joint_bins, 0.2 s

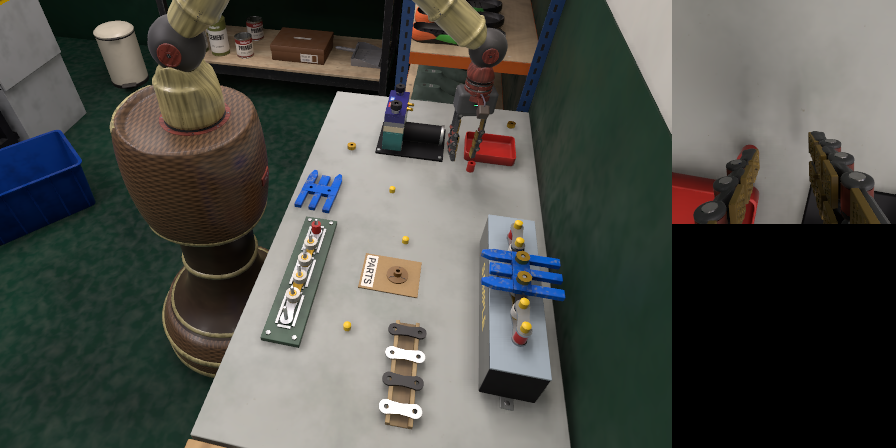R joints -5 38 26 65 0 51 -95, 737 62 885, -1 0 -100, -99 -17 1, 42. Torso joints 222. Base. Camera 562 -970 1623, -11 69 -72, 99 16 0

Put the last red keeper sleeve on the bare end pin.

123 143 122 112 126 135 130 82 128 128 128 128
